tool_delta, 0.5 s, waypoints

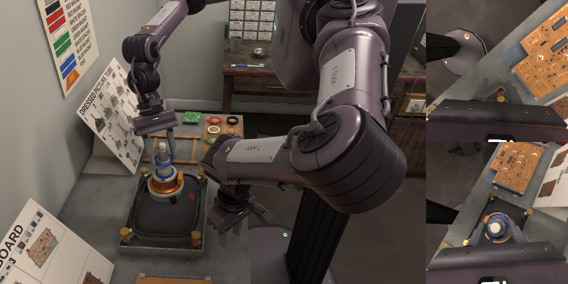R -122 583 680, 23 87 -44, -89 0 -46, 50. L 55 675 493, 0 100 1, -74 0 -68, 38. Base. Camera 834, 1 61 79, 100 -2 0

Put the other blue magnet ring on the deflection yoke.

R483500529500507500492 L500500500 B500500500
